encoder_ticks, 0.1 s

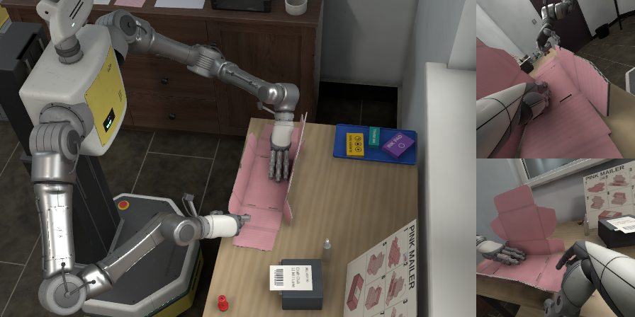R joints 10 57 -46 128 21 -34 90, 502 -149 795, 0 74 -67, 100 -3 -2, 41, tips 12 11 131, 16 91 132, 6 47 80, -11 44 72. L joints 30 35 -31 95 79 -72 -51, 596 144 714, 2 -12 -99, -5 99 -13, 37, tips 31 -108 96, 29 -156 104, 5 -166 109, -19 -157 105. Torso joints 666. Base. Camera 806 -1146 2259, -17 63 -76, 98 19 -6
2164,2698,1527,3506,2291,1665,3076,41,12,11,131,16,91,132,6,47,80,-11,44,72,2389,2444,1695,3135,2944,1234,1464,37,31,-108,96,29,-156,104,5,-166,109,-19,-157,105,666,0,0,2048

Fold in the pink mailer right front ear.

2212,2638,1500,3455,2282,1641,3072,42,12,10,131,16,91,132,6,47,80,-11,44,72,2398,2442,1672,3130,2913,1223,1484,21,30,-106,99,29,-157,102,5,-142,130,-19,-157,105,665,0,0,2048
